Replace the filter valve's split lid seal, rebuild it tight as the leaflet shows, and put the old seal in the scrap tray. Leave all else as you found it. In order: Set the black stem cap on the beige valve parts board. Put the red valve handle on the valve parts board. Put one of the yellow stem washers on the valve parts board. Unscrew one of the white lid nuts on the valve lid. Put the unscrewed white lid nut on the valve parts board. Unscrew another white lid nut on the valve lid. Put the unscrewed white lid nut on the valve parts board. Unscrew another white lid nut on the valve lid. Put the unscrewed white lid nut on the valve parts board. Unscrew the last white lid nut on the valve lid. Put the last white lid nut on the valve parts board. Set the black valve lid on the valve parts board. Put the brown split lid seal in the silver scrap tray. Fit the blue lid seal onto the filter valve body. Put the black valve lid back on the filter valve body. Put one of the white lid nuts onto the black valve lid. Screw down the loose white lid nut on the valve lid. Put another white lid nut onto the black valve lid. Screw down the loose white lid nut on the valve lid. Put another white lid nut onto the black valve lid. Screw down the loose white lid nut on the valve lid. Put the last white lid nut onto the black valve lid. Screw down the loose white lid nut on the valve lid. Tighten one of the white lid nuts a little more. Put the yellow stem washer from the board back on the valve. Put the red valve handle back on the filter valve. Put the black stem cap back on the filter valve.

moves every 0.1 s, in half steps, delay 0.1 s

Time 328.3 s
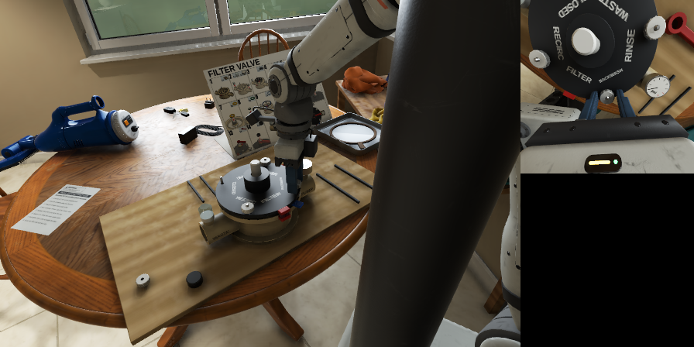C535 R509602380500600500504500600034e552496313

R500498500500390500500
R500500500502390499500
R500500500502390499500
R500500500500390500500
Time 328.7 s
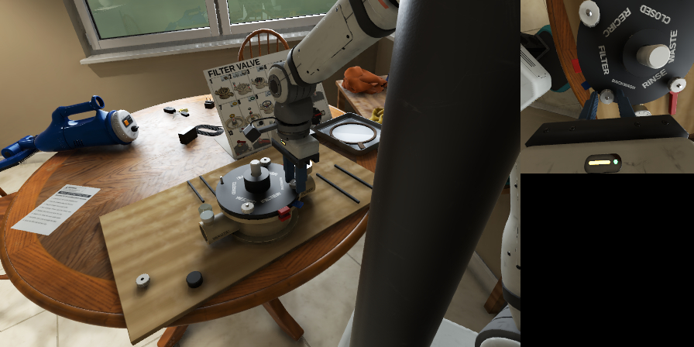C535 R509602380500600500437500577034e552496313

R500500500500390500500
R500500500501390502500
R500498500501390502500
R500500500500398500500
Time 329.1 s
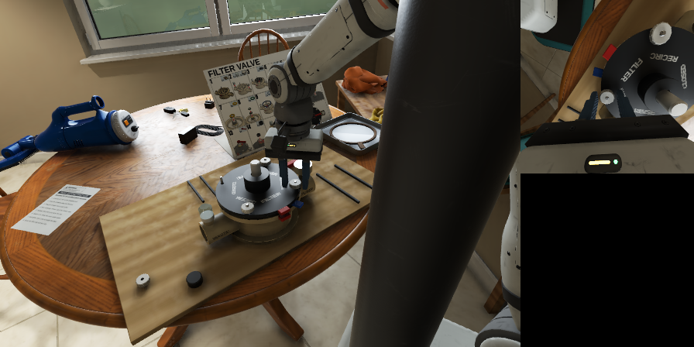C535 R509602380500600500400500505034e552496313

R500500500500436500500
R500500500500476500500
hold
R500500500500500500480
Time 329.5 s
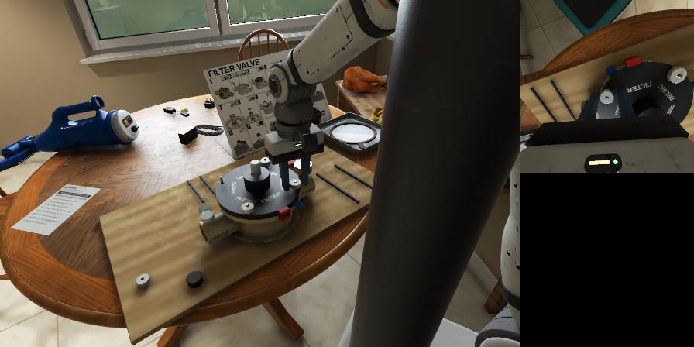C535 R509602380500600500406500466034e551496313

hold
hold
hold
hold
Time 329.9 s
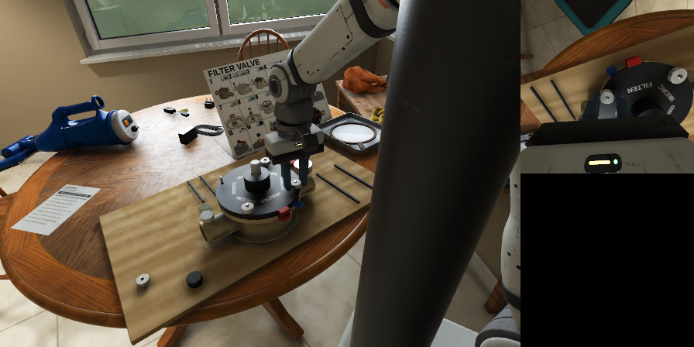C535 R509602380500600500406500466025e551496313

hold
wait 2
R500500500500548500500
R500500500500594500500
R500500500500608500500
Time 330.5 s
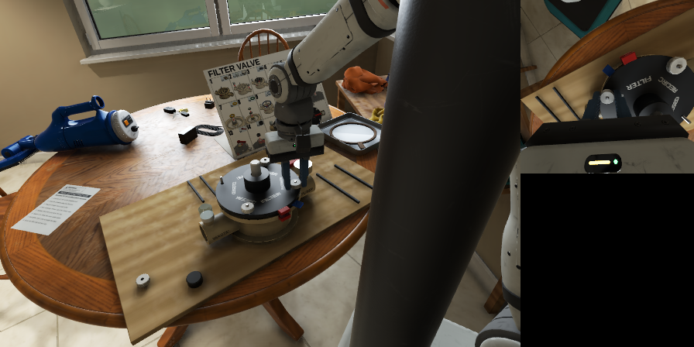C535 R509602380500600500401500510025e552496313

R500500500500610500500
R500500500500610500500
R500500500498610501500
R500500500498610501500
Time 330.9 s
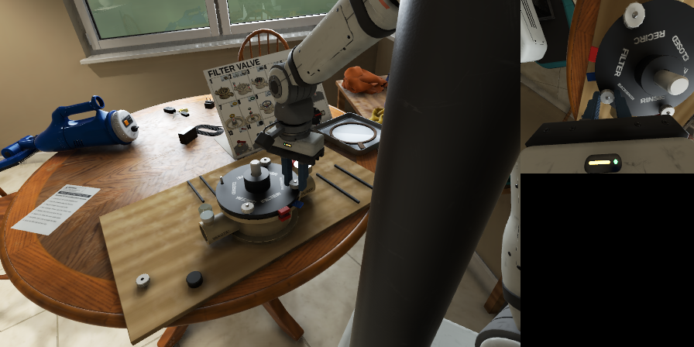C535 R509602380500600500433500574025e552496313

R500500500497612499500
R500500500499612498500
R500500500499610498500
R500500500498610501500
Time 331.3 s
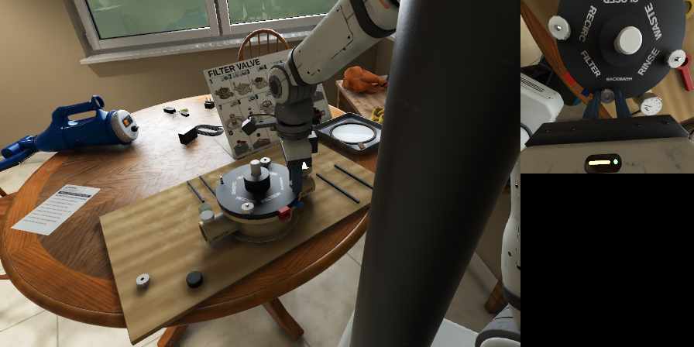C535 R509602380500600500510500600025e552496313

R500500500498610501500
R500500500498610501500
R500500500498610501500
R500500500498610501500
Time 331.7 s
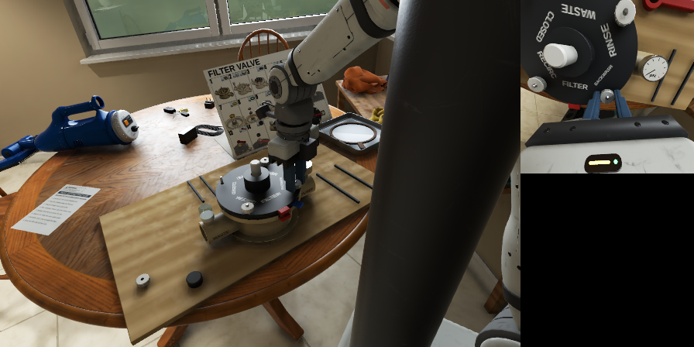C535 R509602380500600501580499560025e552496313

R500500500498612501500
R500500500498612501500
R500500500498610501500
R500500500498610501500
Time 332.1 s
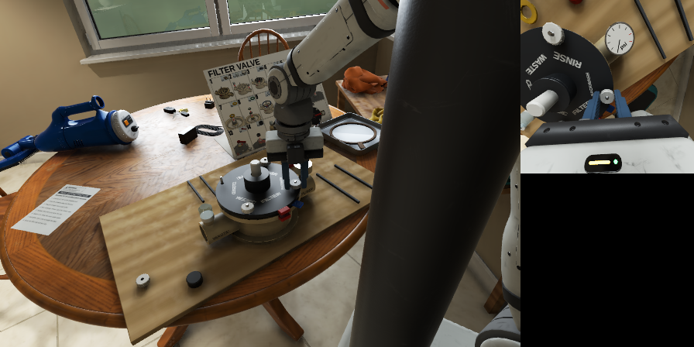C535 R509602380501600500598499480025e551496313

R500500500499610503500
R501500502499610503500
R501500502498610501500
R501500502500612500500
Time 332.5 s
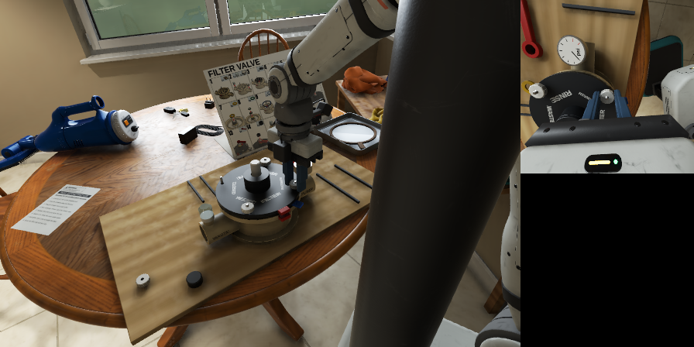C535 R509602380500600500552500414025e551496313

R501500502500612500500
R500500500500610500500
R500500500500610500500
R500500500500610500500
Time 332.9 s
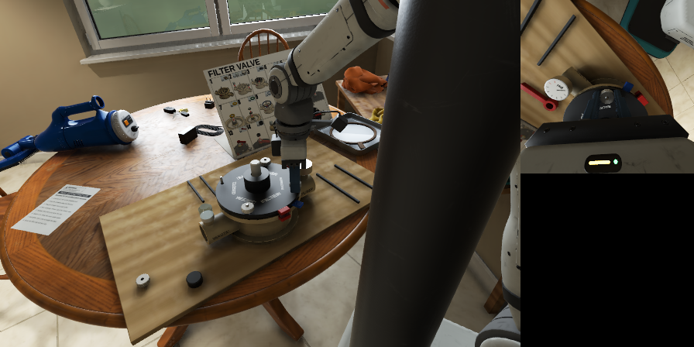C535 R509602380500600500461500408025e552496313

R500500500500602500515
R500500500498564501509
hold
R502500499500504500500
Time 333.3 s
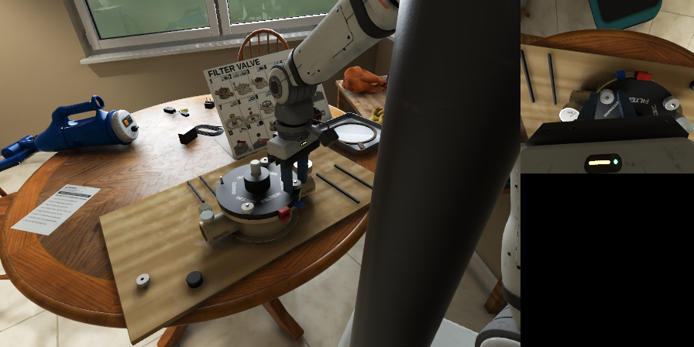C535 R509602380499600500429500430034e552496313

hold
R500498500
hold
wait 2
R500500500500454500500
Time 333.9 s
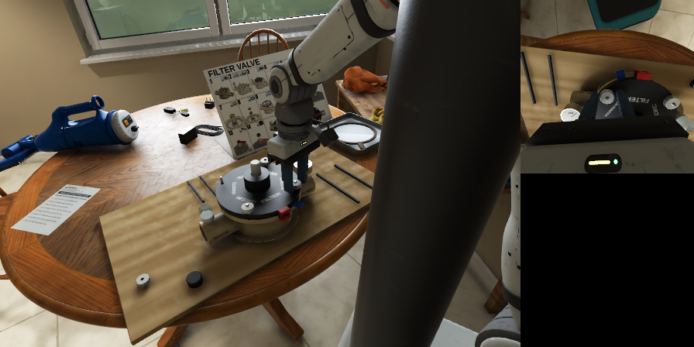C535 R509602380500600500429500430034e552496313

R500500500500406500500
R500500500502390499500
R500500500502390499500
R500500500500390500500
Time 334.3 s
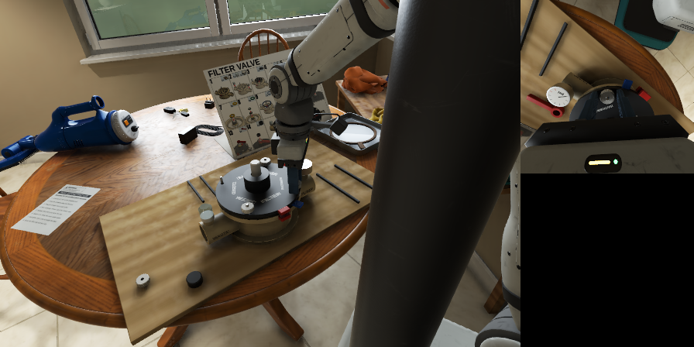C535 R509602380500600500507500400034e552496313

R500500500500390500500
R500500500500390500500
R500498500500390500500
R500500500500390500500
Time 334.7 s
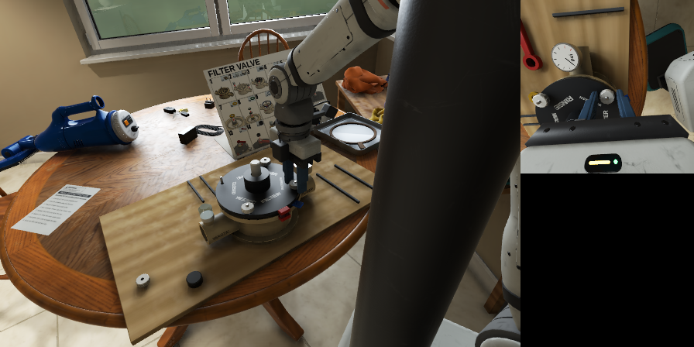C535 R509602380500600500578500438034e551496313

R500500500501390502500
R500500500501390502500
R500498500502390499500
R500500500502388499500
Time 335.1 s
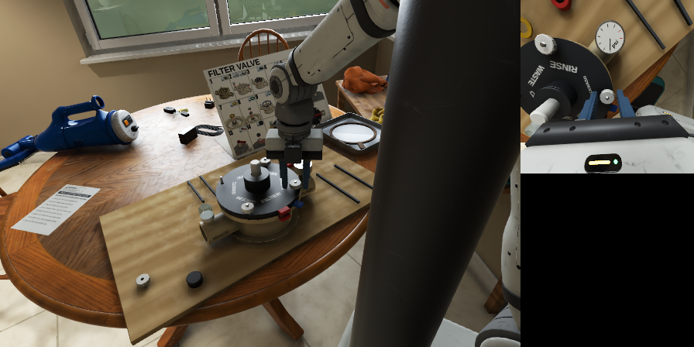C535 R509602380500600500599500517034e552496313

R500500500500388500500
R502500499500390500500
R500500500500390500500
R500500500502390499500
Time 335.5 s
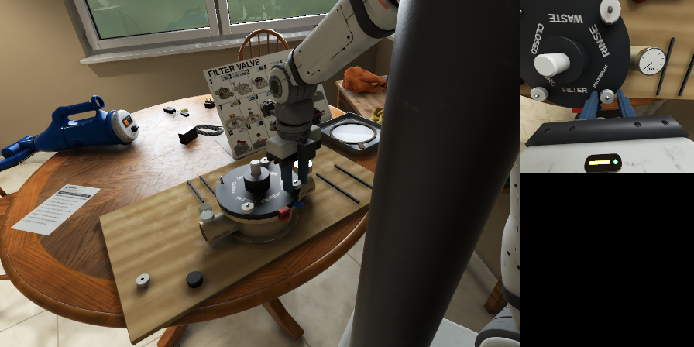C535 R509602380500600500562500578034e552496313

R500500500502390499500
R500498500500390500500
R500498500500390500500
R500500500501390502500
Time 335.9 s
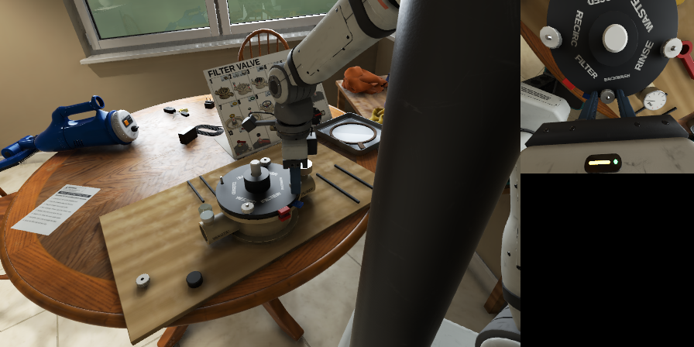C535 R509602380500600500473500596034e551496313

R500500500501390502500
R501500502502390499500
R500500500502390499500
R499500498500390500500
